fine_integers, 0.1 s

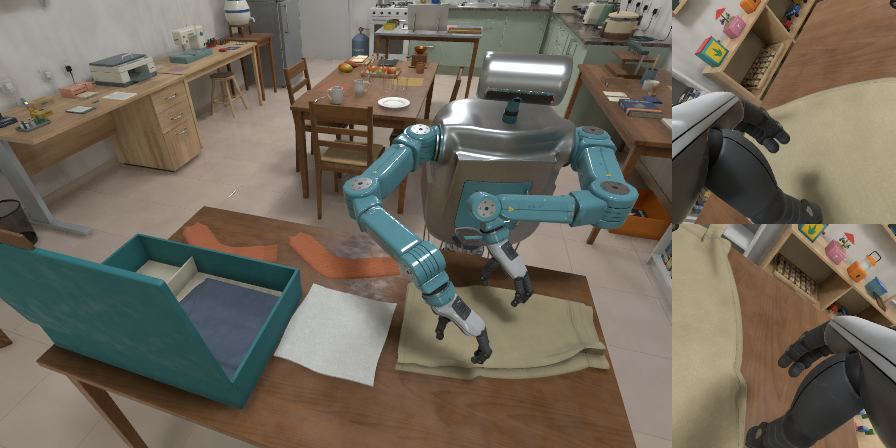R 645 -183 902, 0 0 -100, 54 84 0, 67, tips 15 6 125, 21 88 126, 4 88 126. L 484 -52 903, 0 0 -100, -70 -71 0, 67, tips 15 -5 124, 21 -88 126, 4 -88 125. Base. Camera 1139 -390 1592, -79 -8 -60, -8 100 -2
64487,-18280,90245,-8868,-30115,40,6694,1504,589,12482,2110,8795,12557,422,8771,12551,48357,-5249,90318,-29044,11970,-23,6747,1511,-547,12423,2094,-8768,12558,408,-8820,12543,0,0,0

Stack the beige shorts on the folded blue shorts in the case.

64434,-18401,90276,-8879,-30126,13,6730,1515,478,12488,2107,8862,12558,421,8793,12554,48293,-5359,90349,-29024,11966,-33,6775,1530,-534,12420,2089,-8791,12557,409,-8842,12545,-1597,-4126,839
